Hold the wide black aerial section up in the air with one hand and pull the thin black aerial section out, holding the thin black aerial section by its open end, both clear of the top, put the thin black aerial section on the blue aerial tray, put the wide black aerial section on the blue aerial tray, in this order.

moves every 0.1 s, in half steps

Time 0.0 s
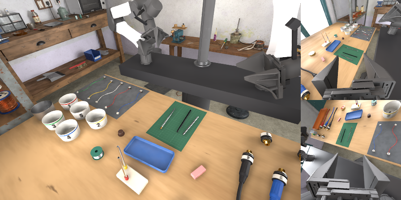C539 R496569421517567428420552530075 L564567356406533511510494599075

hold
R500500500502502497500 L498504503497506498500
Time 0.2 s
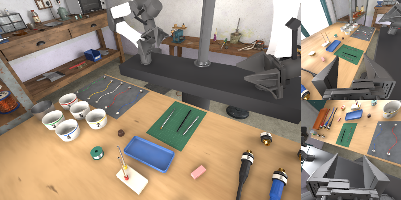C539 R496569421517567428420552530075 L564567356406533512510494599075

R498500499505506494500 L492512507492514491496
R497502498507508491500 L488518509485522486500
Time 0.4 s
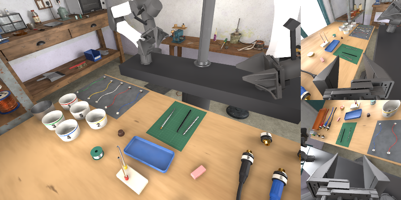C539 R496569421517568428421553532075 L563567357407535514514496599071

R496502495509510489500 L484524511481526483500
R496502492509510489500 L483526509479530481500
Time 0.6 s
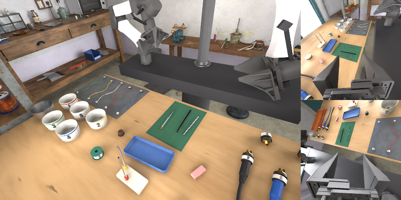C539 R495569421516570430424554536075 L561570358412542521524502597071

R496502489509510489500 L484528508479530478495
R494504488510512487500 L484528508479530478500
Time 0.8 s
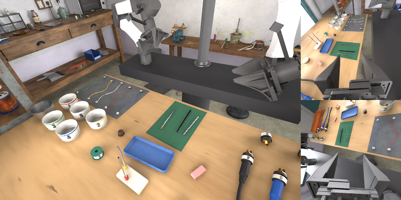C539 R495569420516571431427555539075 L560571359416547526532505595066

R492504484510510487500 L482528507479532478500
R491504483509510489500 L482528507479532478500
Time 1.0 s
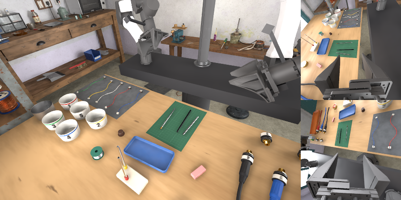C539 R494570419516573433430556544075 L559574360422554531542509590066

R491504483506510489500 L482528507479530478495
R490504480506510489500 L482528507477530480500
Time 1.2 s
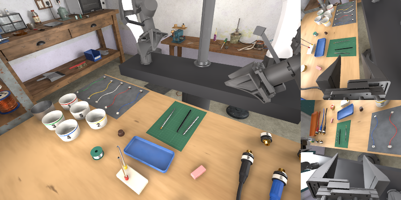C539 R493571417517574435435558549075 L557577361431563535555513583061

R488504476507510488500 L482528507478528483500
R488506473509510489500 L482530507477528484500
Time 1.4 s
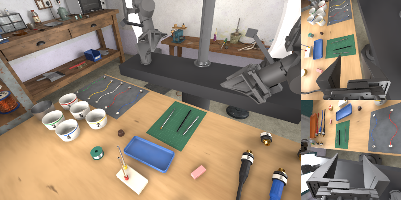C539 R492572415517575436438559553075 L555579362438569537563516576061

R486508472507510491500 L481530508474530485496
R485508473507510491500 L482528507474530485500
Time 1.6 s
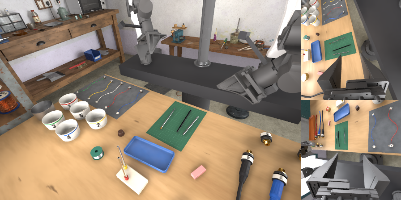C539 R490573412517577438442559556075 L554582363445575537571519568057

R484506472506510489500 L482528507474530485497
R484504472506510489500 L482528507474530485500
